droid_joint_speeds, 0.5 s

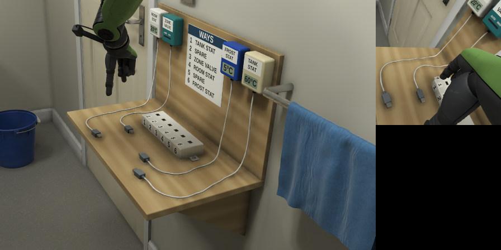R joints -53 91 122 -31 95, 353 -360 185, 1 7 -100, 100 -4 0, 64, tips 15 -7 125, 15 100 126, 6 44 74, -10 40 66. Torso joints 840. Camera -736 -754 621, 89 16 -43, 20 -98 6

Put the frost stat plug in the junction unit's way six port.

[0.09, -0.52, -0.60, 0.79, 0.11, 0.67, 0.000, 0.031, 0.001, 0.001, -0.035, 0.001, 0.000, 0.000, 0.000, 0.000, 0.000, 0.000, 0.000]
